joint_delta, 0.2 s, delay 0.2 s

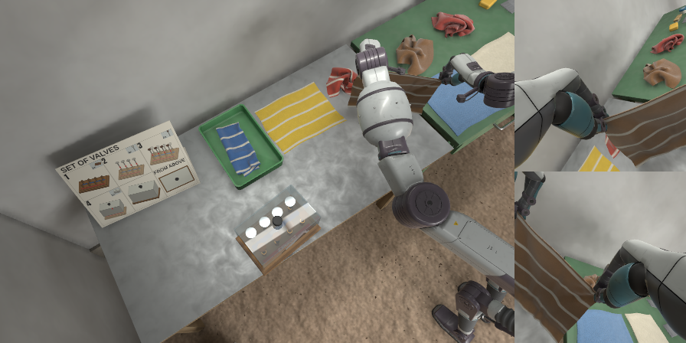R joints 141 36 -92 109 45 -100 93, 830 -119 264, 33 -17 -93, 83 -42 37, 0, tips 20 52 154, 27 65 155, 6 61 154. L joints 135 23 -86 51 106 -54 -18, 1046 63 265, 16 -15 -98, -71 67 -22, 0, tips 21 -49 154, 32 -62 155, 6 -60 153. Torso joints 288. Base. Camera 526 850 1268, 37 -20 -91, -58 -81 -6

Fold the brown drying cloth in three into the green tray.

R500480512541511482515500t505532486i501478490m501491495 L502583494616481517550500t505468486i496521491m500507496 T502 B500500500
